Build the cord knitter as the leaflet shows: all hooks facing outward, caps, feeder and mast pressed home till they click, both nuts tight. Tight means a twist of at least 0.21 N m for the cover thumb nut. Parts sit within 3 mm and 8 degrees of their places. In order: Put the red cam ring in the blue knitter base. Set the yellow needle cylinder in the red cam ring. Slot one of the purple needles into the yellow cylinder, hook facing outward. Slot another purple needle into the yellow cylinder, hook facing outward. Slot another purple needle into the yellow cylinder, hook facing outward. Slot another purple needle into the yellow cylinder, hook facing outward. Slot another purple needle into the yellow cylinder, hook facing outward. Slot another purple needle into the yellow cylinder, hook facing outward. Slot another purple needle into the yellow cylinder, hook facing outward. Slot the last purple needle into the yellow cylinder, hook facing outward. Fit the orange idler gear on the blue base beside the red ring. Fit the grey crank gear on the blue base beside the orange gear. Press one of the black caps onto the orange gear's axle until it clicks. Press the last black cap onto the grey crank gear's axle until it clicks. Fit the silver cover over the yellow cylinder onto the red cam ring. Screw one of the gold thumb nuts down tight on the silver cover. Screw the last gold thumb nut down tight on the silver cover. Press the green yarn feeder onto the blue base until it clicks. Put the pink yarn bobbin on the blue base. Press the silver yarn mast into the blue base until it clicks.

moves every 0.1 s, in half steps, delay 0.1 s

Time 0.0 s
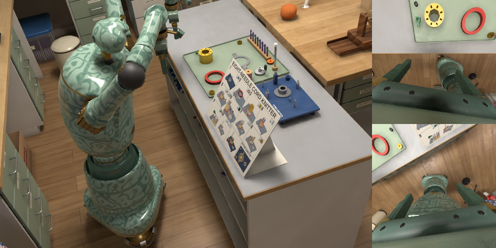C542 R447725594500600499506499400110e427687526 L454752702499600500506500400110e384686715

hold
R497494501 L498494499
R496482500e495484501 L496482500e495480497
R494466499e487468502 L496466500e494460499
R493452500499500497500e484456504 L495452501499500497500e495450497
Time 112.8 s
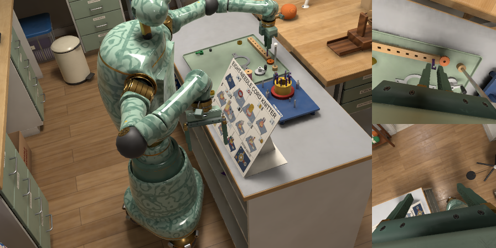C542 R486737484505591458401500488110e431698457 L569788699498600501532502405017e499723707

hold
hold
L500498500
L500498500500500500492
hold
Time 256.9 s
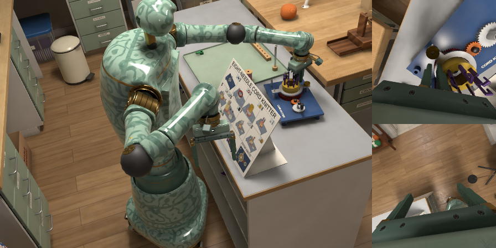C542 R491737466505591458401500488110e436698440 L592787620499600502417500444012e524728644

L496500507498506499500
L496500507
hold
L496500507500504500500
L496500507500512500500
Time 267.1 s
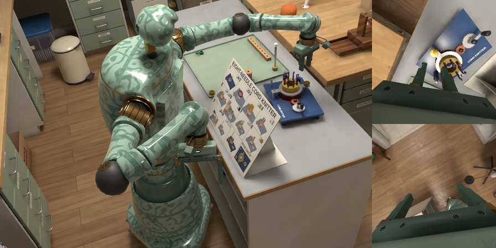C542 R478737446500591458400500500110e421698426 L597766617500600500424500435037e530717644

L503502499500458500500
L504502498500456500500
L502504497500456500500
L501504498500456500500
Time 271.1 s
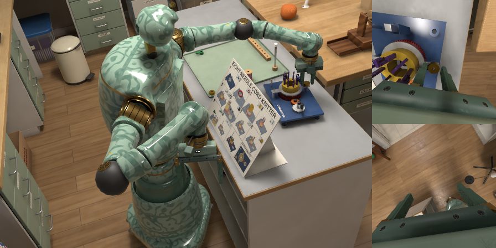C542 R478737446500591458400500500110e421698426 L600786614500600501600500502034e532719637

hold
L500500500
hold
L500500500500524500500
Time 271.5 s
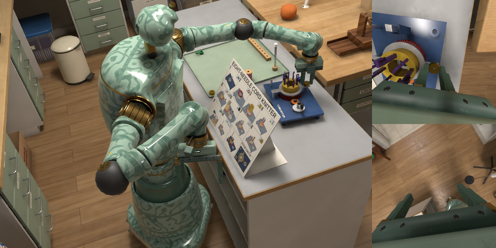C542 R478737446500591458400500500110e421698426 L600786614499600501600501502026e532720637

L500500500500564500500
L499500502500592500500
L501500503498600499500
L501500503498600499500
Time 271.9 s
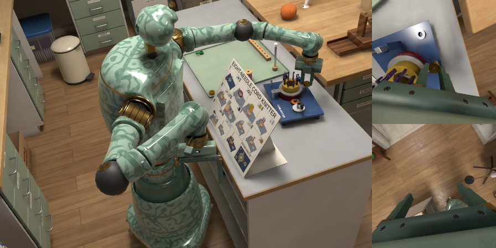C542 R478737446500591458400500500110e421698426 L600786614499600500584501445027e532721637

L500500500501602498500
L498500499501604498500e502502501
L498500499500602500500
L500500500500600500500
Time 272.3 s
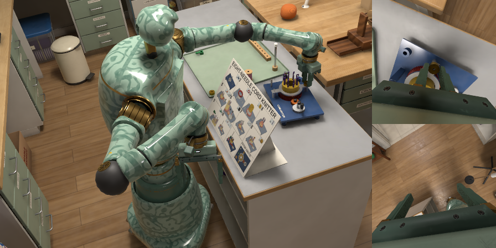C542 R478737446500591458400500500110e421698426 L600786615500600501521501402026e532722637

L498500499500600500500
L498500499500578500500
L500500500500538500500
hold
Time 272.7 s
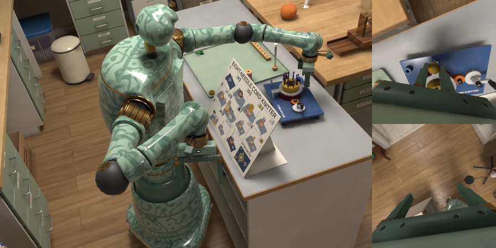C542 R478737446500591457400500500110e421698426 L600786615499600501468501405026e532724637

hold
L500500500500534500500
L500500500500564500500
L498500499500548500500
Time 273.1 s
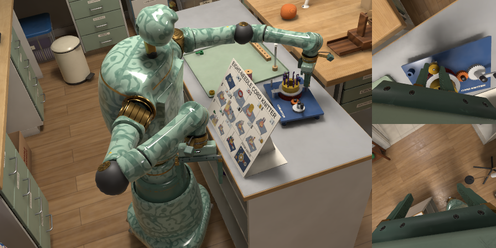C542 R478737446500591458400500500110e421698426 L600786614499600501447500415027e532725637

hold
hold
hold
L500500500500502500510
L499500502500502500509
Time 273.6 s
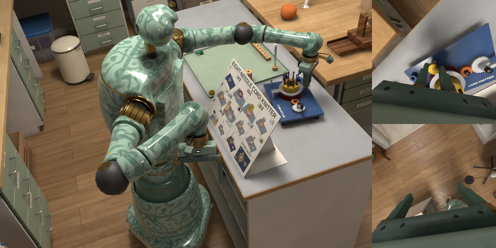C542 R478737446500591458400500500110e421698426 L600786614499600501440500420026e532725637

hold
hold
L498498499
hold
hold
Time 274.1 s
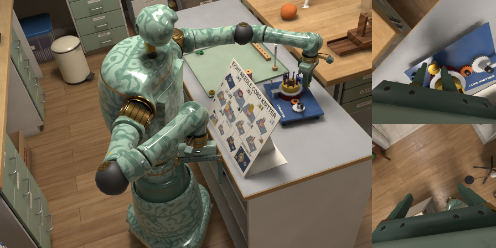C542 R478737446500591458400500500110e421698426 L600786614499600501440500420035e532725637

hold
L499474502
L499448502e502468508
L497424501
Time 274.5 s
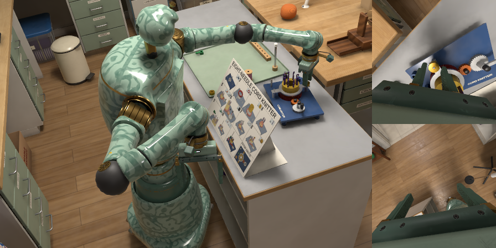C542 R478737446500591457400500500110e421698426 L600780615500600501440501420035e532722638

L492408502
L478398510
L461396519
L445400526
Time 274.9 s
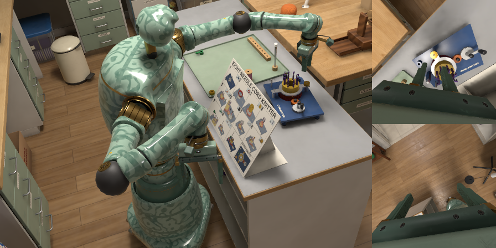C542 R478737446500591458400500500110e421698426 L595759617500600501440501420035e529711646

L435406532
L425418537
L419426541
L412434544
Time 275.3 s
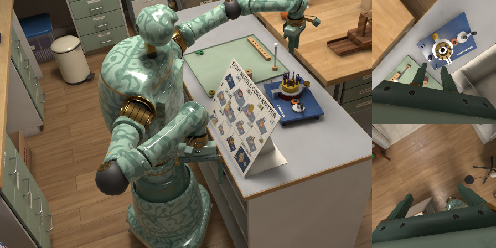C542 R478737446500591458400500500110e421698426 L580740625501600501440501420035e520703662

L409442545
L409454545
L413466542
L433484533
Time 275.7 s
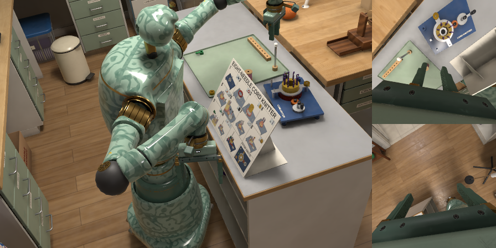C542 R478737446500591458400500500110e421698426 L560730634501600501440501420035e507699676

L456500521
L478504510
hold
hold
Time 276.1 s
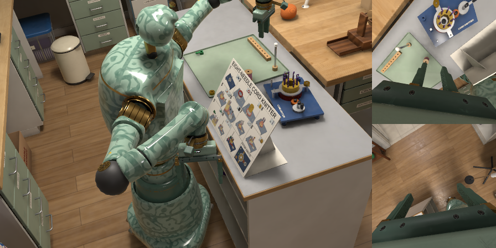C542 R478737446500591458400500500110e421698426 L554730637500600501440501420035e502700680

hold
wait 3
L501500498
hold
hold
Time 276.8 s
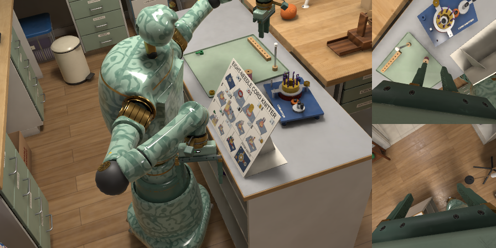C542 R478737446500591457400500500110e421698426 L555730637499600501440500420035e503700680

hold
B499497500
B495490500
B490480500
B487471500
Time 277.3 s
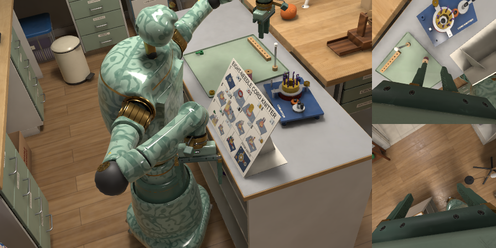C542 R477736444500590457400500500110e418698422 L553730635499600501440500420035e499700676

B484465500
B483464500
L497498501 B484467500
B486471500
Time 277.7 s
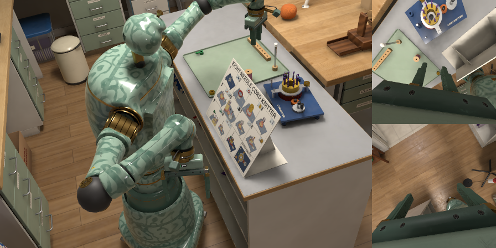C542 R465737430500591458400500500110e407698409 L542730621500600501440500420035e488700663

B491479500
B495489500
hold
hold
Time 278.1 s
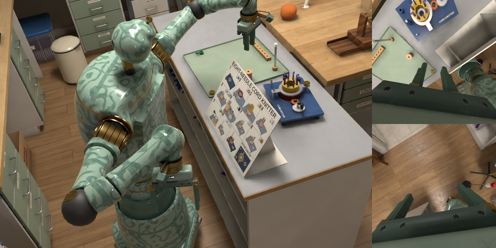C542 R460737424500591458400500500110e403698404 L536730615500600501440501420035e484700658

hold
hold
hold
hold
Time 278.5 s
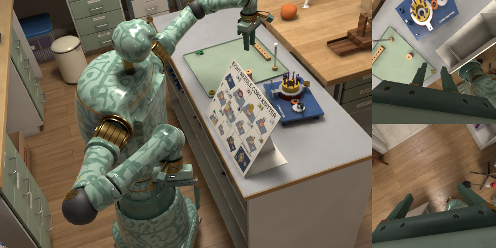C542 R460737424500591458400500500110e403698404 L536730615499600501440500420035e484700658

L497502526500496500500
L488508549500490500500
L470530568500482500500
L455556578500474500500
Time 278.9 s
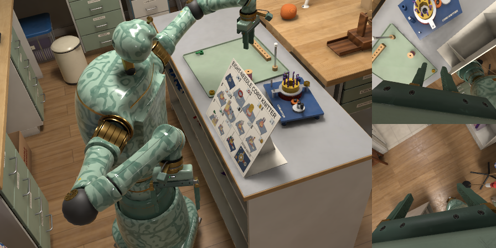C542 R460737424500591458400500500110e403698404 L535731622500600501444500417035e478704663

L440572572500466500500
L429578554500460500500
L421586540500456500500
L419588527500454500505
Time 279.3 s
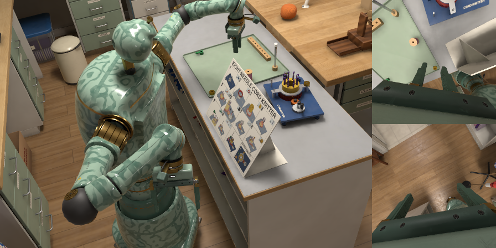C542 R460737424500591458400500500110e403698404 L521748637500600500469500405035e458717673

L421590517500454500500e406548515
L422594510499454502500e411548506
L428596504499456502500e417542500
L432600498500458500500e423542493
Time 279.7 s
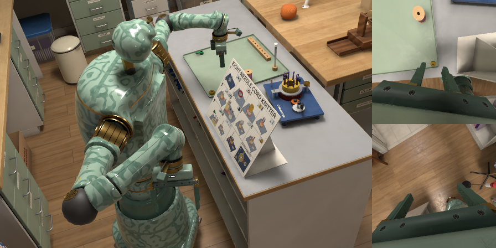C542 R460736424500591458400500500110e403698404 L503769640500600500504500400040e439727675

L445602496500466500500e437540489
L459598495500474500500e453534489
L474580497500482500500e471530490
L489552498500490500500e488520493
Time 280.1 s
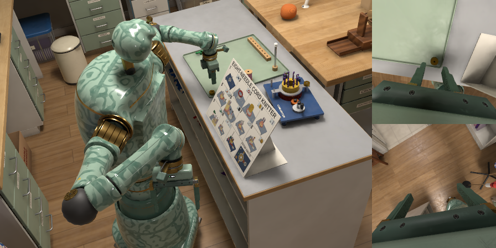C542 R460737424500591458400500500110e403698404 L492791639500600501528501404040e428735672

L497526501
L500508500
hold
L500498500
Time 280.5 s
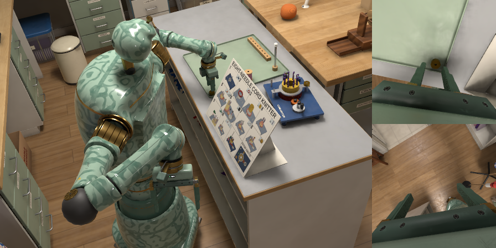C542 R460737424500591457400500500110e403698404 L492797639500600501531501405040e428736672

hold
hold
hold
L500514496500498500460e505494503
L501524494e513486505
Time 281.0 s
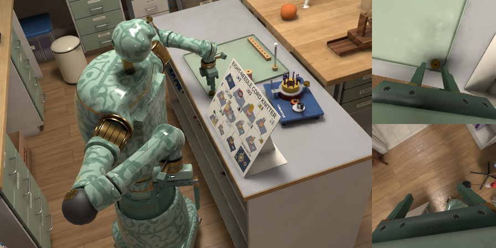C542 R460737424500591458400500500110e403698404 L492798639500600501532501405040e428735672

L500516496e509488505
hold
L500500500
hold
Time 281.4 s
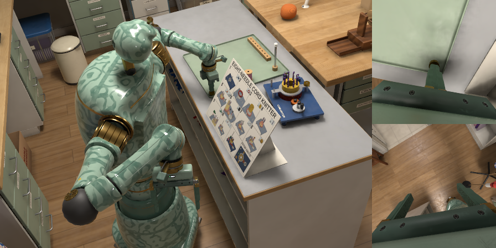C542 R460736424500591458400500500110e403698404 L492800638500600501532501405000e429734673

L499504502
L500508500e502490504
L500510500e507486504
L500508500e505490503
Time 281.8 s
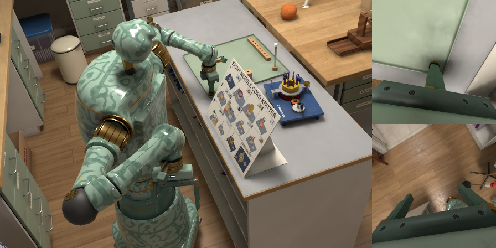C542 R460737424500591457400500500110e403698404 L492802638500600501532501405000e430732673

L500504500e501494503
Le502498501
L504504505
L507504508e507486504
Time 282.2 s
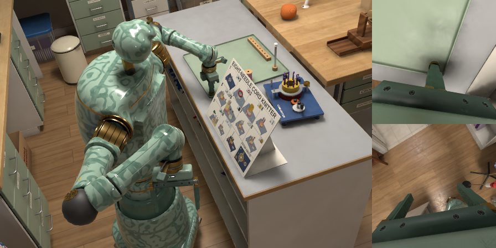C542 R460737424500591458400500500110e403698404 L492802639500600501532501405000e431731674

L507504511e510484503
L508504514e502490504
Le502498501
hold
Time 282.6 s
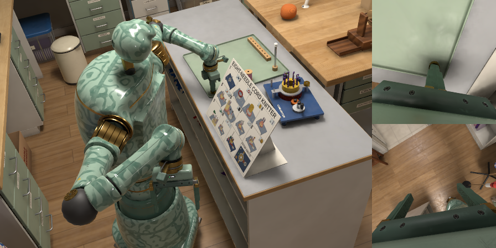C542 R460737424500591458400500500110e403698404 L493802640500600500532501405000e432729674

hold
L501492503
L499482502500500500540
L498472499
L500470500
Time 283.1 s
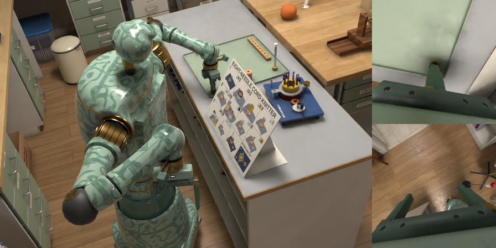C542 R460737424500591457400500500110e403698404 L493799641500600500532500405024e431728674

L500482500
L500494500
hold
hold
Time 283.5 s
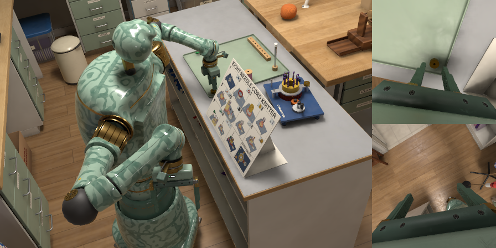C542 R460737424500591457400500500110e403698404 L494796641500600500532501405040e431727674

hold
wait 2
L498518499500502500497
L498538499
L498538499e515490502
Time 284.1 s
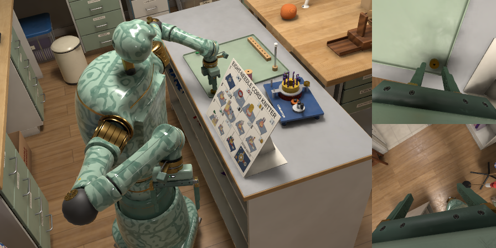C542 R460737424500591458400500500110e403698404 L493799640499600500531501405037e432727674

L500528500e519480504
L499514502
hold
hold
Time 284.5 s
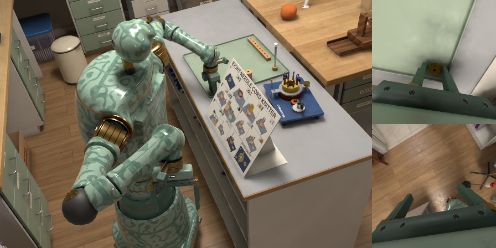C542 R460737424500591458400500500110e403698404 L493804641499600501531501405037e435725675

hold
L500500500500500500480
hold
hold
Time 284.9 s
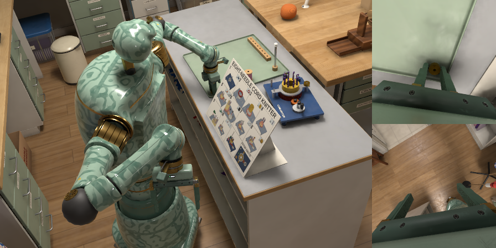C542 R460737424500591458400500500110e403698404 L493804641499600501531501405025e435725675

hold
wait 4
L500470500500496500500
L503438499500492500500
L512412500500486500500e495490501
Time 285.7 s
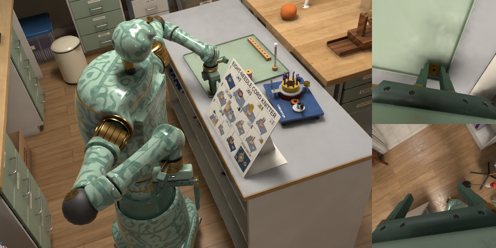C542 R460737424500591457400500500110e403698404 L494800641500600500533500406025e433723675

Re499496502 L528394500500478500500e512486503
L548392500499470502500e543478502
L567400497501464503500e569478501
Re499506497 L587414493502460501500e591474495
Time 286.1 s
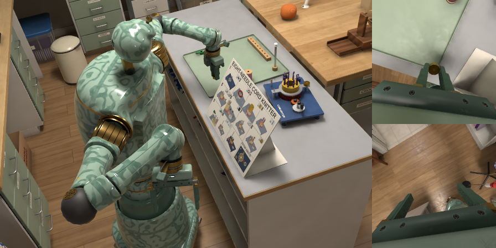C542 R460736424500591457400500500110e403697404 L502777641500600500551500414025e440720675

L600428487500458500500e606476490
L613446477500456500500
L618462472500454500500
L617482462501454498500
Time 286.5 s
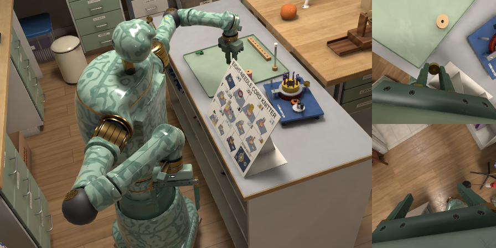C542 R460736424500590457400500500110e403698404 L524763637498600500576501435025e465715671

L613496452500456496500
L606512441499458497500
L600528431499460497500
L586542423502466497500
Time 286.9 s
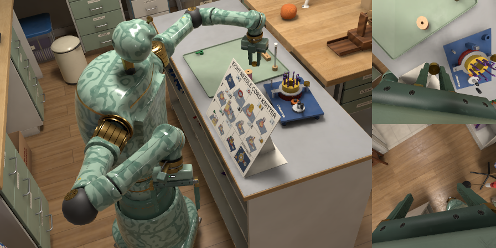C542 R460736424500590457400500500110e403698404 L549764626498600500593501463025e488713657

L567552424502472497500
L542554439499480497500
L521550459499490497500
L508540482499496497500e512508486
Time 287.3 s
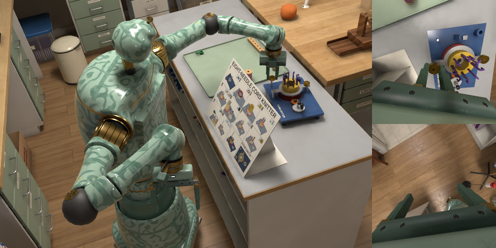C542 R460737424500591457400500500110e403698404 L562775611499600500598501481025e499717646

L501532494
L500516500
L499504502500500500500
L499498502
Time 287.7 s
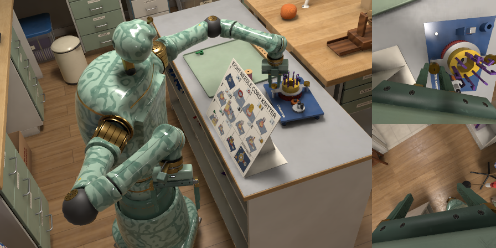C542 R460737424500591458400500500110e403698404 L562781609500600500598500482025e500717645

hold
L498500499
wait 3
L499506502502500501500
L499514502504500500500
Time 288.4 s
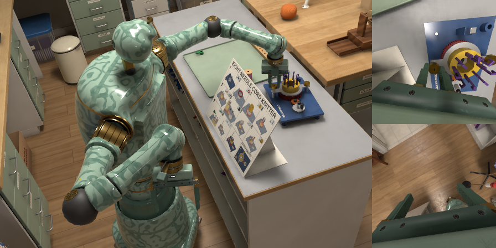C542 R460737424500591457400500500110e403698404 L562781609500600500598500482025e500717645

L500514500
L498510499
hold
hold
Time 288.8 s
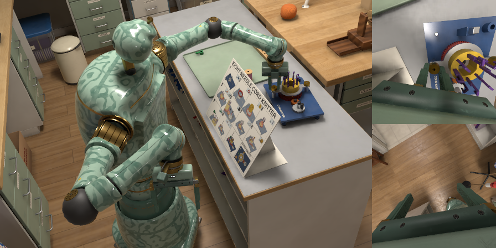C542 R460737424500591458400500500110e403698404 L562784609500600502598501482025e500718645

L500500500
hold
hold
hold
L500506500
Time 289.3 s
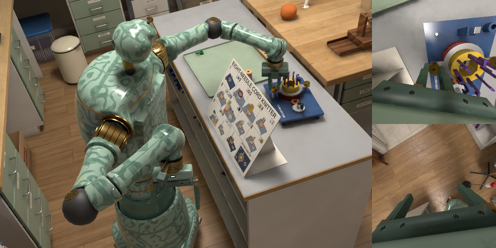C542 R460737424500591458400500500110e403698404 L562784609500600502598501482025e500718645

L500512500
L499510502
hold
hold
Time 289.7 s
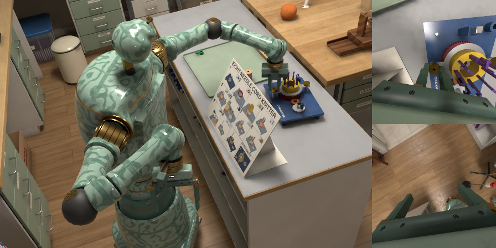C542 R460737424500591458400500500110e403698404 L562785609500600502598501482025e500719644

L500506500500548500500
L500504500500598500500
L500504500500616500500
L500504500499618502500
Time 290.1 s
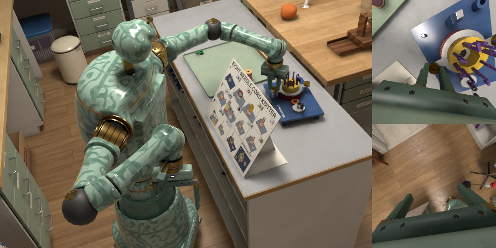C542 R460737424500591458400500500110e403698404 L562785609500600502572501430025e500721645

L500504500499616502500
L500504500500618500500
L501504498500618500500
L501504498500618500500
